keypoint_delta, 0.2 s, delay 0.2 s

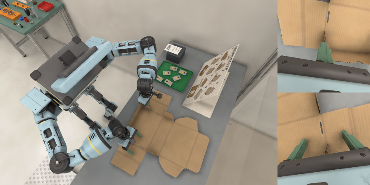R -90 1025 252, 43 88 -20, -46 2 -89, 100. L -9 961 490, 7 100 -4, -55 1 -83, 0. Base. Camera 1864, -6 86 51, 100 7 0

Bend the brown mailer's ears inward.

R501516499498500502498501502 L518478498508500493508500503 B500500500
